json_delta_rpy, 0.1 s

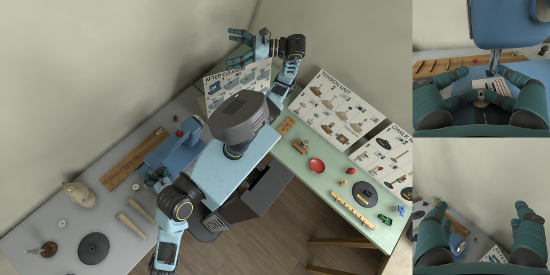R 303 -265 619, 78 56 -28, 61 -79 10, 112, tips 19 -66 131, 19 66 131, -19 66 131, -19 -66 131. L 306 167 75, 94 -17 -31, -17 -98 1, 42, tips 19 31 126, 19 -27 119, -19 -12 108, -19 12 107. Base. Camera -2 308 1290, 18 -35 -92, -73 -68 12

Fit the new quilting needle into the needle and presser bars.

{"right": {"position": {"x": -0.2, "y": -0.5, "z": -0.1}}, "left": {"position": {"x": -1.0, "y": -0.3, "z": -0.7}, "rotation": {"roll": 0.0, "pitch": 0.0, "yaw": -0.2}}}
